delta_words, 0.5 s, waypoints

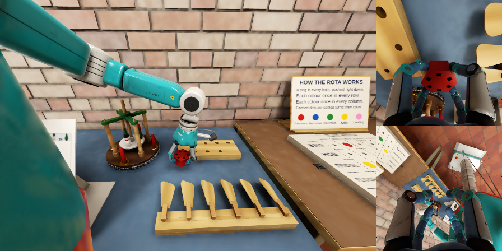R 368 -91 -150, -20 91 36, -96 -11 -26, 40, tips 0 -26 123, 27 0 123, 0 27 123, -27 0 123. L -23 316 353, -17 98 2, 63 12 -77, 53, tips 0 33 123, 34 0 123, 0 -33 123, -32 0 123. Base. Head 46 28. Camera 1165, 0 47 88, 100 0 0

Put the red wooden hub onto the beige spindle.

R right 0 close 1t500500500i501500500m500500500r500500500 L left 97 up 155 away 59 ccw 3 close 15t500482494i475500490m500525491r524500491
